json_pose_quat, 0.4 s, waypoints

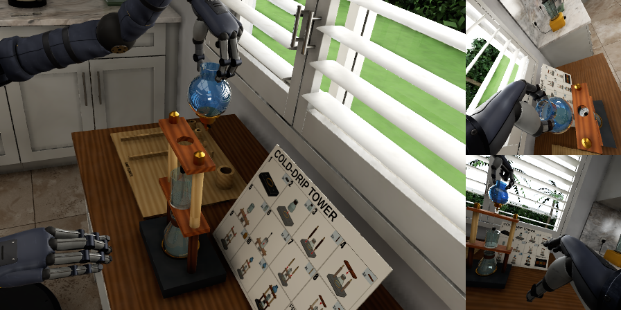R 579 -166 1040, 30 61 -73, 77 30 57, 96, tips 15 -12 123, 21 106 124, 4 106 125, -13 107 122, -28 104 102. L 658 201 1241, -1 -1 -100, -93 36 1, 39, tips 16 -18 124, 24 -72 126, 6 -71 125, -10 -43 56, -22 -42 51. Base. Camera 916 -548 1562, -21 81 -55, 94 31 10
{"right": {"position": [0.579, -0.166, 1.040], "rotation": [0.024, -0.463, -0.807, -0.365], "gripper": 0.096, "thumb": [0.015, -0.012, 0.123], "index": [0.021, 0.106, 0.124], "middle": [0.004, 0.106, 0.125], "ring": [-0.013, 0.107, 0.122], "little": [-0.028, 0.104, 0.102]}, "left": {"position": [0.658, 0.201, 1.241], "rotation": [0.005, 0.566, -0.824, 0.000], "gripper": 0.039, "thumb": [0.016, -0.018, 0.124], "index": [0.024, -0.072, 0.126], "middle": [0.006, -0.071, 0.125], "ring": [-0.010, -0.043, 0.056], "little": [-0.022, -0.042, 0.051]}, "base": [0.000, 0.000, 0.000]}

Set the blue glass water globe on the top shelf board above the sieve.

{"right": {"position": [0.579, -0.165, 1.041], "rotation": [0.023, -0.465, -0.808, -0.361]}, "left": {"position": [0.634, 0.149, 1.259], "rotation": [0.006, 0.572, -0.820, 0.001], "gripper": 0.024, "thumb": [0.017, -0.039, 0.120], "index": [0.023, -0.062, 0.123], "middle": [0.006, -0.059, 0.121], "ring": [-0.011, -0.042, 0.056], "little": [-0.022, -0.041, 0.051]}}
